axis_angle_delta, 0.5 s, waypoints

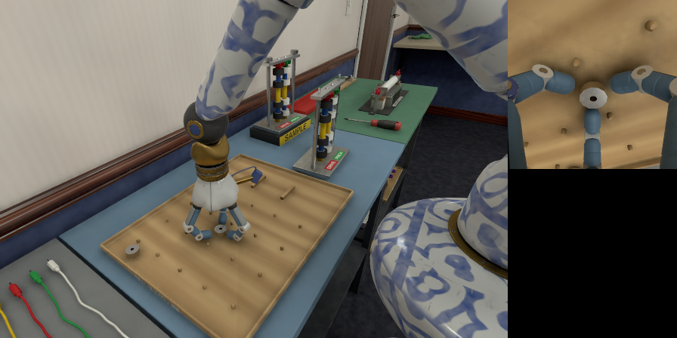R 512 122 788, 0 0 -100, -53 85 0, 38, tips 0 -27 133, 24 13 133, -23 13 133. Base. Camera 184 442 1220, 50 -69 -52, -82 -57 -4

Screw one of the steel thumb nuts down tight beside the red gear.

position: 0.0 0.0 0.0; gripper: 2.1; thumb: 0.0 0.7 0.0; index: -0.8 -0.5 0.0; middle: 0.9 -0.5 0.0
base: 0.0 0.0 0.0
